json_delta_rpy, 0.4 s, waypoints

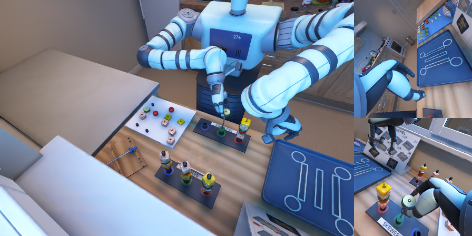R 424 115 155, -5 42 -91, 99 12 0, 20, tips 13 16 104, 13 59 105, 6 37 56. L 497 296 200, -4 -2 -100, 54 -84 0, 27, tips 13 -12 105, 12 -66 105, 5 -36 62. Base. Camera 857 199 634, -52 -38 -77, -51 86 -8

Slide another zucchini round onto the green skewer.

{"right": {"position": {"x": -0.3, "y": 0.4, "z": -64.6}, "grip": 0.06, "thumb": {"thumb_x": 0.1, "thumb_y": 4.7, "thumb_z": -0.7}, "index": {"index_x": 0.5, "index_y": -4.4, "index_z": -0.9}, "middle": {"middle_x": 0.0, "middle_y": 0.3, "middle_z": -0.6}}, "left": {"position": {"x": 0.1, "y": -0.2, "z": 0.2}, "grip": 0.34, "thumb": {"thumb_x": -0.4, "thumb_y": 0.2, "thumb_z": 0.0}, "index": {"index_x": 0.0, "index_y": 0.1, "index_z": 0.0}, "middle": {"middle_x": -0.2, "middle_y": -0.2, "middle_z": -0.3}}, "base": {"forward": 0.1, "left": 0.0, "turn_left": 0.0}}
